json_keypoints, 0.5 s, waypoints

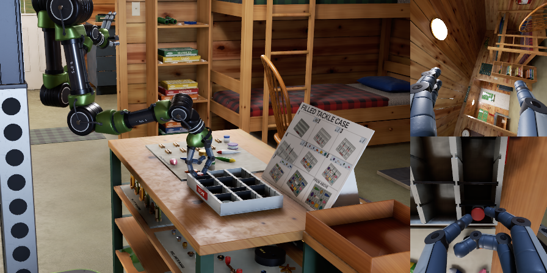R 455 -440 50, -2 -1 -100, -99 -11 2, 1, tips 0 -20 146, 12 18 147, -12 -22 97. L 410 587 433, 64 71 29, 19 22 -96, 126, tips 0 75 145, 12 -74 147, -12 -74 147. Base. Camera -250 -2331 718, 35 90 -26, 93 -36 1
{"right": {"points": [457.1, -439.0, 170.2, 465.4, -439.1, 50.1, 444.6, -441.5, 50.5], "thumb": [0.0, -19.8, 146.4], "index": [11.5, 18.3, 147.2], "middle": [-11.5, -21.7, 97.5]}, "left": {"points": [333.5, 501.4, 397.6, 424.6, 602.6, 362.9, 396.2, 570.6, 502.6], "thumb": [0.0, 75.2, 145.4], "index": [11.5, -74.0, 146.6], "middle": [-11.5, -74.0, 146.6]}, "base": [0.0, 0.0, 0.000]}

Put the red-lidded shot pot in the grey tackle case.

{"right": {"points": [458.7, -438.5, 169.9, 467.1, -438.8, 49.5, 442.6, -441.6, 50.4], "thumb": [0.0, -21.7, 145.4], "index": [11.5, 21.3, 147.2], "middle": [-11.5, -21.6, 97.5]}, "left": {"points": [333.4, 501.3, 397.8, 424.5, 602.4, 363.0, 396.1, 570.6, 502.7]}, "base": [0.1, 0.1, 0.000]}
